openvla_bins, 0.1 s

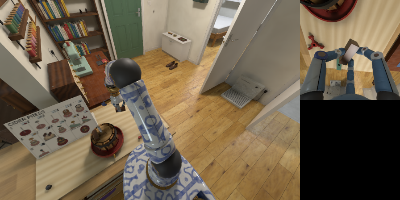R -222 56 827, -1 65 76, -21 -74 64, 31, tips 0 -22 145, 20 14 148, -19 14 148. Base. Camera 856, 0 -66 -75

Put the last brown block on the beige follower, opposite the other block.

126 131 120 128 111 109 28 128 128 128 128 128 128 128 128 128 128 128 128
